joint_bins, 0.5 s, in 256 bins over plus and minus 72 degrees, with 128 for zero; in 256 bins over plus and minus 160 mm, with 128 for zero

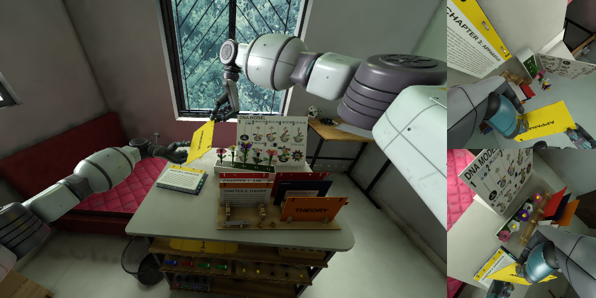R joints 135 16 -94 57 115 -98 139, 872 37 337, -7 72 -69, -19 -69 -70, 0, tips 22 49 152, 26 65 154, 9 56 79. L joints 91 41 -61 64 -27 84 -96, 819 151 220, -21 -81 54, 5 55 84, 6, tips 22 -39 153, 23 -77 155, 9 -54 93. Torso joints 381. Base. Head 0 32. Camera 242 0 573, 85 0 -53, 0 -100 0

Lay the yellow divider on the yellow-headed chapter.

128 128 128 128 128 128 128 0 128 128 128 128 128 128 128 128 128 128 128 128 129 128 127 129 0 128 123 128 129 136 128 128 128 128 128 128 128 128 128 128
